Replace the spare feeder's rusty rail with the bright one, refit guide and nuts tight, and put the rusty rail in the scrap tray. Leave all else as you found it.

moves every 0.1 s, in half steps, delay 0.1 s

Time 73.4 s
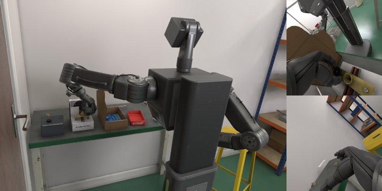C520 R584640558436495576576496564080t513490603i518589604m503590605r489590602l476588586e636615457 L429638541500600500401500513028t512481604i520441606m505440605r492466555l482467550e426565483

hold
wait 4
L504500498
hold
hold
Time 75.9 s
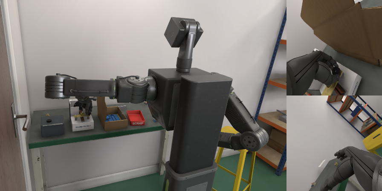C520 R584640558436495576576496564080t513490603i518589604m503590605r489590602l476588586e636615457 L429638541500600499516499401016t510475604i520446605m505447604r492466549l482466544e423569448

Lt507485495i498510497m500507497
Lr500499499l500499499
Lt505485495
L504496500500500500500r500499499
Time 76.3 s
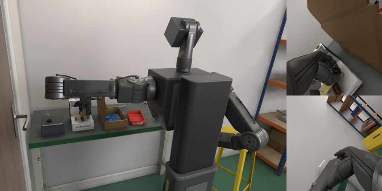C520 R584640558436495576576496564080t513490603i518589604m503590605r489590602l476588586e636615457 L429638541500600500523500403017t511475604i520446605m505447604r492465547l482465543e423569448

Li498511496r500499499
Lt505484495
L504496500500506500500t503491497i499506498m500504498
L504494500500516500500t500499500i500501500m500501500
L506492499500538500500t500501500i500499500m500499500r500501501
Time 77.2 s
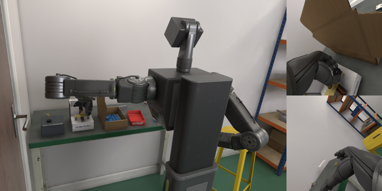C520 R585640558436494576576496564080t513490603i518589604m503590605r489590602l476588586e636615457 L429636540500600498473498404022t511478604i520443606m505443605r492465548l482465543e423568450

L504482503504632498500i500498500
L505488502504638498500t501502500i500498500m500499500r500500503l500500502
L505496502503632496500r500501503l500502504
L505502502501618497500m501499501r499499504l500501503e506508599
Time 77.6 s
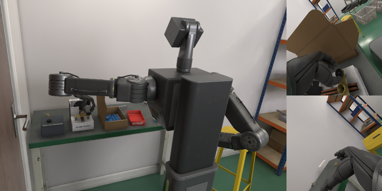C520 R584640558436495576576496564080t513490603i518589604m503590605r489590602l476588586e636615457 L429634541500600500409500458027t512480604i520440606m505441605r492466550l482466546e422570463

L504506500499604498500r500500504l501502504e511500599
Re501500502 L504512500498588501500l501501503e514478593
L504520498499568503500r500501503e519466584
L501520497499544503500r500500502e516464563
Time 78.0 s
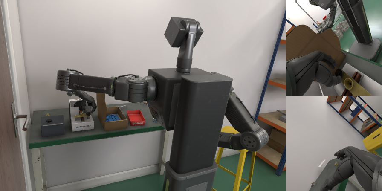C520 R584640558436495576576496564080t513490603i518589604m503590605r489590602l476588586e636615457 L430637541501600501400501507028t512481604i520440606m506441605r492466554l482467549e424568478

L499512498499524503500l500500501
Lt501500501r500500501
L501498497
hold
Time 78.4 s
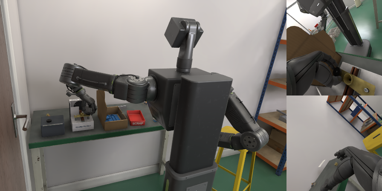C520 R584640558436494576576496564080t513490603i518589604m503590605r489590602l476588586e636615457 L429638541500600500401500514028t513481605i520440606m506441605r492466555l482467550e426565483

hold
L499498498500496500500t500494500i500506500m500505500
L498498496500494500500
L498498496500490500500t500494500i500506500
L501498497500482500500t500496499i500501500m500500499
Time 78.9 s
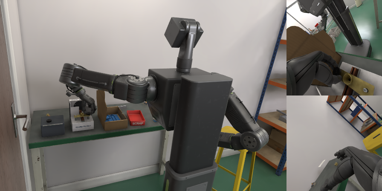C520 R584640558436495576576496564080t513490603i518589604m503590605r489590602l476588586e636615457 L429638541500600500401500511020t512477605i520445606m506445605r492466555l482467550e425565482

L502500499500448500500t501487496i499505498m499504498r500500498l500500499
L502500499500412500500t503480492i499509496m499508496l501500498e481514416
L501498497500386500500r500500497
L503496496500376500500t504478491i498511496m500508497l501500498
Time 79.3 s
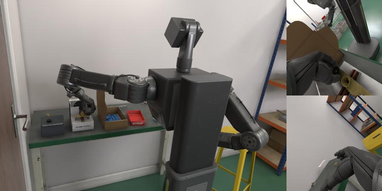C520 R584640558435495576576496564080t513490603i518589604m503590605r489590602l476588586e636615457 L429638541500600499402500478017t511475604i520446605m505447604r492466554l482467549e423566471

L504496498500374500500t506475490i498514496m500509497r500500498l501500498
L504496498503374501500t506475490i498515495m500510496r500500498
L504498500503380501500t506474489i498516495m500511496r500500498l500500498e502508415
L506498499503386501500t506476490i497515495r500500498l500500498
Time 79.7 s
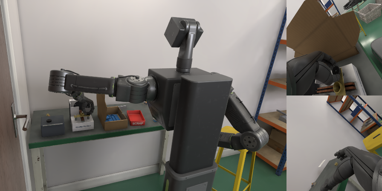C520 R584640558436494576576496564080t513490603i518589604m503590605r489590602l476588586e636615457 L428638541499600498443498418016t511474604i521445605m505446604r492466551l483467546e422566454

Re499500498 L506498499502390499500t506478491i497514495m500509496r500500498e506518451
L506496499502390499500t506480492i497512496m499508497r500500498l500499498
L505496502504406500500t506481493i498511496r500499498
L505496502505440502500t507482494m500508497
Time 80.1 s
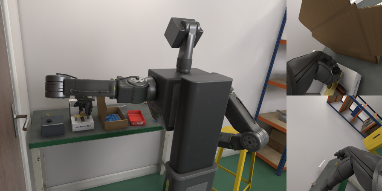C520 R584640558436495576576496564080t513490603i518589604m503590605r489590602l476588586e636615457 L429638540501600498511498401016t511474604i520445605m504446604r492466549l482467544e423569448

Li499511497m500507498l500499499
Lr499499499
hold
L505496502498500501500t506482494i498510497l500499500
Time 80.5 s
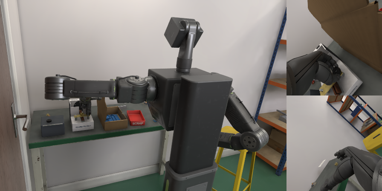C520 R584640558436494576576496564080t513490603i518589604m503590605r489590602l476588586e636615457 L429638541500600500523500403016t512475604i520446605m505447604r492465548l482466543e423569448

Lt506484495m500505498r500499499
Li498509497
L503498501t506485495
hold
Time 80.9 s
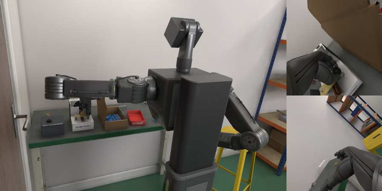C520 R584640558436495576576496564080t513490603i518589604m503590605r489590602l476588586e636615457 L429638541500600500523500403017t512475604i519446605m504447604r492464547l482465543e423569448

Lt505484495
L505496502500506500500t502491498i499505499m500502499
L505494502500516500500t500499500i500501500m500501500
L504492500500538500500t500501500i500499500m500499500
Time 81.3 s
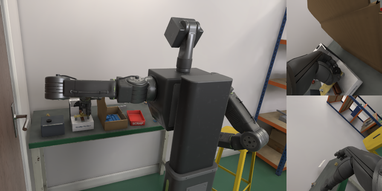C520 R584640558436495576576496564080t513490603i518589604m503590605r489590602l476588586e636615457 L429638541500600500522500402018t512476604i519445605m504447604r492464547l482465543e423569448

L504488498500568500500t500501500i500499500m500498500
L504484498500594500500t500502500i500498500m500497500
L502480499500612500500t500502500i500498500m500498500
L503480501502622499500t500503500i500497500m500498500
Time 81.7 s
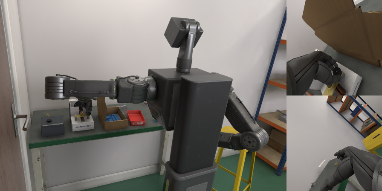C520 R585640558436494576576496564080t513490603i518589604m503590605r489590602l476588586e636615457 L429637540500600498482498402022t512478605i519443606m504443605r492464547l482465543e423569449

L504482503502632499500t500503500i500498500r500500501
L505488502504638498500m501498500r500502502l500500502
L505494502501630497500r500502505l500502504
L505500502501610497500r500501503l500501503
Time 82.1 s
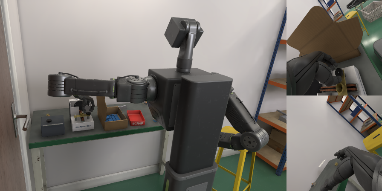C520 R584640558436495576576496564080t513490603i518589604m503590605r489590602l476588586e636615457 L429634541499600500413500450027t512481605i520441606m505441605r492466549l482465545e422570462

L504504500499592498500r500500503l501502504
Re498500501 L506510499500580500500r500500502l501501503e511486581
Re498500501 L504516498498568501500e515466579
L502520499499552503500r500500502e518456571
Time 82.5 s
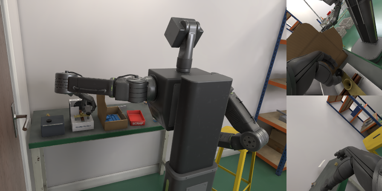C520 R584640558436495576576496564080t513490603i518589604m503590605r489590602l476588586e636615457 L429636541501600501400501499028t512481605i520441606m505441605r492466553l482467549e424569477

L499516498499532503500r500500502l500500501e514468549
Ll500500501
Lr500500502
hold
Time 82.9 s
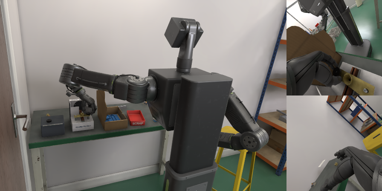C520 R585640558436495576576496564080t513490603i518589604m503590605r489590602l476588586e636616457 L429638541500600500401500513028t512481605i520441606m505441605r492466555l482467550e426565483

hold
Lt501497500i500503500m500502500
L501498497500496500500t501494500i500506500m500504500
L501498497500492500500m500504500
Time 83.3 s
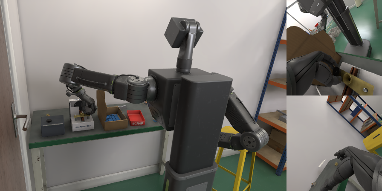C520 R584640558436495576576496564080t513490603i518589604m503590605r489590602l476588586e636616457 L429638541500600500401500512022t513478605i520444606m505443605r492466556l482467550e426565483

L501498497500480500500t500495500i500504500m500504501
L501498497500448500500t501493498i500503498m500502499r500500499
L502500499500412500500t502484495i499508497m500506497r500500497l500500498e481514416
L502498499500386500500t503479492i499511496m500508495l501500498
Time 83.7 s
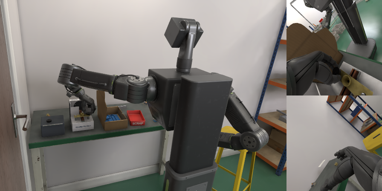C520 R584640558436495576576496564080t513490603i518589604m503590605r489590602l476588586e636615457 L429638541500600500401500487019t512476604i520446605m505445605r492466555l482467550e424565476

L502498499500376500500t504476490i498512496m500510495
L502496499502374499500t504474489i498513495m499511495r500500498l501499498
L504496498503374501500t505475489i497514495r500500498e498506402
L504496500503380501500m499512495r500500498l500500498
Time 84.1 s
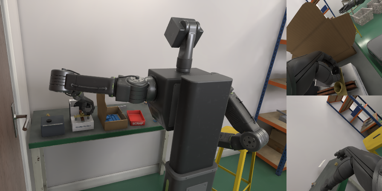C520 R585640558436494576576496564080t513490603i518589604m503590605r489590602l476588586e636615457 L429638540499600498443498418016t511474603i520446605m504445604r492466552l483466547e422567458

L504496500503386501500t505476490r500500498l500500498e504508434
Re499500498 L505496502502390499500t505477491m501511496r500500498e505516454
L505496502502392499500
L504496503502406499500t505479491i498513496m500510496r500500498l500500498
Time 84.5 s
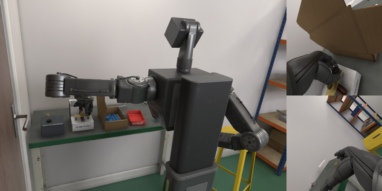C520 R584640558436495576576496564080t513490603i518589604m503590605r489590602l476588586e636615457 L429638540500600498497498400016t511474604i520446605m505445604r492466550l482467545e423569448

L504496503503440501500t505480492i498512496m500510496r500499498
L501496502503472501500t505481493i498511496m500509496l500499499
Li498510497m500508497l500499499
L503496501t505482494r499499499
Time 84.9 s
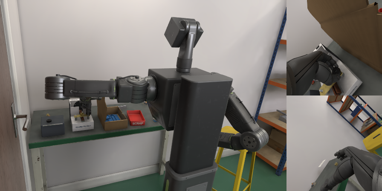C520 R584640558436494576576496564080t513490603i518589604m503590605r489590602l476588586e636615457 L429638541500600500523500403017t512475604i520446605m505446604r492465548l482466543e423569448

Lt503487496i499507498m500504498l500499499
Lt503486496i499508498m500505498
L503496501500506500500t502492498i499504499m500503499
L503494501500516500500t500499500i499500500m500501500r501500500l500501500
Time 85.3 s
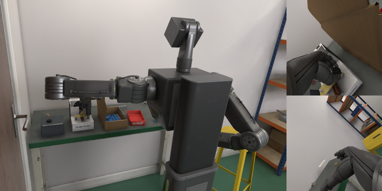C520 R584640558436495576576496564080t513490603i518589604m503590605r489590602l476588586e636615457 L429638541500600500521500402018t513476604i520446605m504446604r491465547l482465543e423569448

L504492498498538501500t500501500i500499500m500499500
L504488498498568501500i500498500m500499500
L502484499498592501500t500501500i500498500m500498500
L500482500500610500500t500502500i500497500m500498500
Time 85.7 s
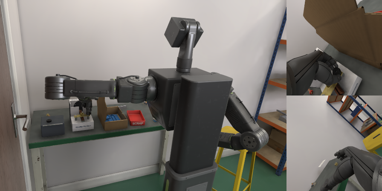C520 R585640558436494576576496564080t513490603i518589604m503590605r489590602l476588586e636615457 L429636540500600498482498402022t513478604i520444605m504443605r492465547l481466543e423569448

L500480500502622499500t500503500i500497500m500497500
L503484501504632498500t500503500m500498500r499501501l501500501
L505488502503638496500r500502503l501501502
L505496502501630497500m501500500r500501505l501501505
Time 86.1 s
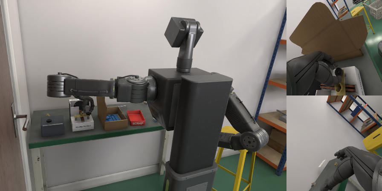C520 R584640558436495576576496564080t513490603i518589604m503590605r489590602l476588586e636615457 L429634541499600500418499442027t512481604i520441605m504441605r492466549l482467544e422569458

L505500502501612497500e504506599
L504504500500596500500r500500502
Re500500500 L505510497500584500500m500499500r500500502e513482584
Re499500498 L505518497498568501500l500500501e516468581
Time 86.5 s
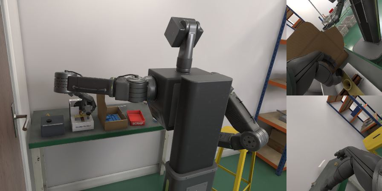C520 R584640558436495576576496564080t513490603i518589604m503590605r489590602l476588586e636615457 L429635541501600501400501496028t512481604i520441605m505441605r492466553l482467548e423570473

L502520499498550501500l500500502e518462571
L499514498499530503500r499500502e513472542
hold
Ll500500501
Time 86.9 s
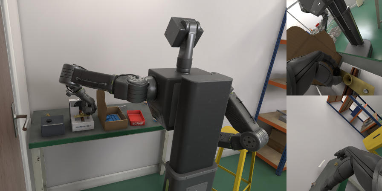C520 R584640558436495576576496564080t513490603i518589604m503590605r489590602l476588586e635615457 L429638541500600500401500514028t513481604i520441605m505440605r491466555l482467550e426565483

Lr500500501
hold
Lt500497500i500504500m500503500
L502498499500498500500t500495500i500505500m500504500
L501498497500494500500i500505500m500504500
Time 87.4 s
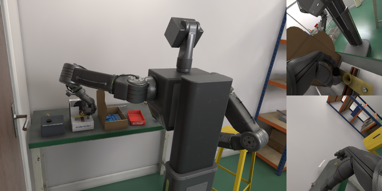C520 R584640558436495576576496564080t513490603i518589604m503590605r489590602l476588586e635615457 L429638541500600500401500513024t513479604i520444605m505442605r492466555l482467550e426565483

L501498497500490500500t500501500i500503500m500504500
L501498497500478500500t501493498i500503499m500502499
L502498499500444500500t502482494i499508497m500506497r500500498l500500498
L502500499500410500500t503472489i498513495m500511495e482510414
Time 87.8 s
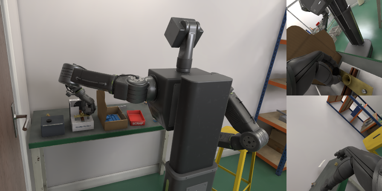C520 R584640558436495576576496564080t513490603i518589604m503590605r489590602l476588586e635615457 L429638541500600500400500500019t512477604i520446605m505445604r492466555l482467550e425565479

L502498499500384500500t503473489i498513495m499511495r500500497l501500498
L502496499500376500500i498514495m499512495l501499498
L503496501500374500500r500500498e493510391
L503498501503376501500m500513495r500500498l500500498
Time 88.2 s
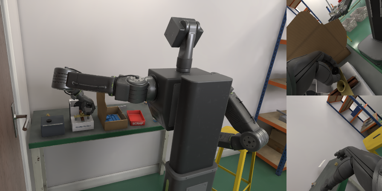C520 R584640558436494576576496564080t513490603i518589604m503590605r489590602l476588586e635615457 L429638540499600499418499443016t512475603i520447605m505446604r492466552l482467547e422566461

L503498501503380501500r500500498l500500498
L503498501503386501500t504476491i497513496m500512496r500500498e504506437
Re504500505 L503498501502390499500t503477492i497512496r500500498l500500498
Re505500506 L503498501502392499500t503479492i498511496m499511495r500499498e503518472
